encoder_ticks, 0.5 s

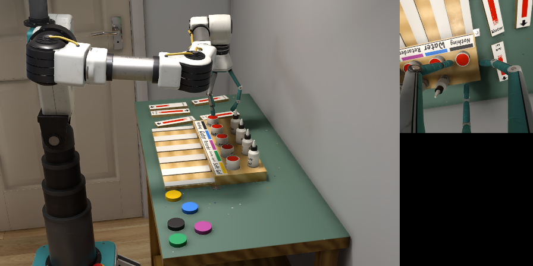R joints 86 6 -84 93 83 -96 33, 543 136 91, 0 0 -100, 59 81 0, 74, tips 0 -43 199, 38 22 200, -38 22 199. Torso joints 326. Base. Camera 316 -1632 842, 8 90 -43, 100 -9 -1
3031,2116,1093,3110,2998,958,2423,74,0,-43,199,38,22,200,-38,22,199,326,0,0,2048

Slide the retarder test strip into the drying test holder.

3032,2091,1103,3039,2992,955,2816,75,0,-43,200,37,22,200,-38,21,200,325,0,0,2048
